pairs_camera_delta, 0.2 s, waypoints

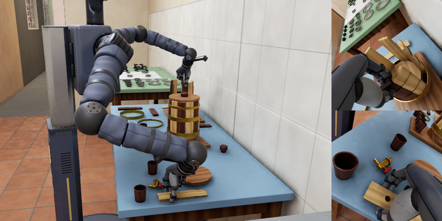R 14 282 996, -16 96 23, -24 -27 93, 38, tips 15 20 124, 24 73 125, 6 73 125, -10 40 66, -21 39 60. L 120 -159 1823, -3 96 27, 27 27 -92, 8, tips 14 -34 125, 25 -57 126, 6 -58 125, -10 -43 56, -22 -42 51. Base. Camera 559, 2 -96 -27

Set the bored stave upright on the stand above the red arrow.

R: position x=+0 y=+0 z=+0 grip=-7 thumb thumb_x=+0 thumb_y=+3 thumb_z=+0 index index_x=+0 index_y=-5 index_z=+0 middle middle_x=+0 middle_y=-5 middle_z=+0 ring ring_x=+0 ring_y=+0 ring_z=+0 little little_x=+0 little_y=+0 little_z=+0 | L: position x=+0 y=+1 z=+1 grip=+6 thumb thumb_x=+0 thumb_y=+3 thumb_z=+0 index index_x=+0 index_y=-4 index_z=+0 middle middle_x=+0 middle_y=-4 middle_z=+0 ring ring_x=+0 ring_y=+1 ring_z=+0 little little_x=+1 little_y=+0 little_z=+0 | base forward=+0 left=+0 turn_left=+0.0
